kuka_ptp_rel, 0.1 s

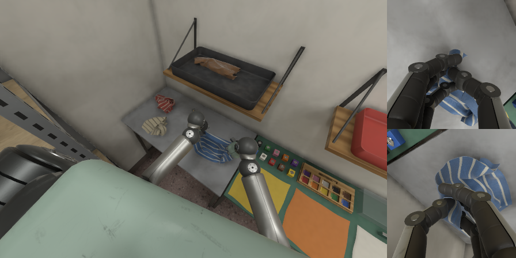R joints 5 4 -32 104 11 -82 -123, 529 -35 128, 41 11 -91, -76 59 -27, 0, tips 0 -4 144, 23 -9 142, 0 11 150, -23 -6 143. L joints 7 4 -19 100 23 -82 121, 582 174 130, 43 3 -90, 53 -82 22, 0, tips 0 4 141, 23 5 142, 0 -10 150, -23 10 142. Torso joints 838. Base. Head 23 54. Camera 121 29 814, 53 22 -81, 39 -92 0

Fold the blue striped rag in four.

R: PTP_REL {A1 0.41, A2 -0.95, A3 1.30, A4 -2.24, A5 -0.89, A6 1.25, A7 -0.56}
L: PTP_REL {A1 1.31, A2 -0.35, A3 -0.38, A4 -2.72, A5 0.21, A6 0.96, A7 0.28}
